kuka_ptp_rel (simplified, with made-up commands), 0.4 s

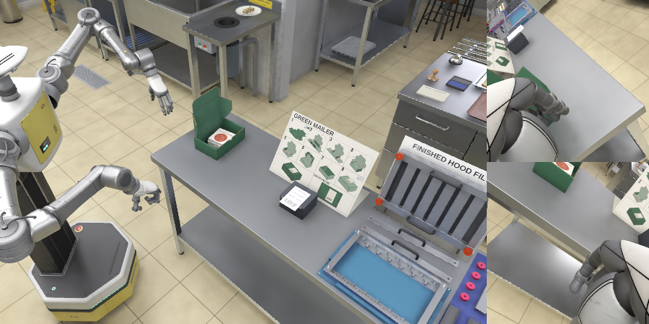R joints 56 76 -58 129 74 -59 23, 559 -247 142, -10 -10 -99, 70 70 -14, 29, tips 15 20 122, 17 82 124, 7 47 80, -11 43 71. L joints 89 99 -95 134 94 -43 6, 503 344 194, -10 10 -99, -70 70 14, 104, tips 9 10 133, 25 -112 135, 6 -113 136, -11 -113 131. Torso joints 746. Base. Camera 949 -1184 1245, -2 73 -68, 100 2 -1

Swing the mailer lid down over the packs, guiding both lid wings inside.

R: PTP_REL {A1 0.01, A2 -0.04, A3 -0.01, A4 -0.06, A5 0.01, A6 -0.01, A7 -0.03}
R: GRIP(28.7)
L: PTP_REL {A1 -0.01, A2 -0.04, A3 -0.01, A4 -0.05, A5 0.02, A6 0.00, A7 -0.02}
SET_base({forward 12.1, left 93.3, turn_left -4.76})
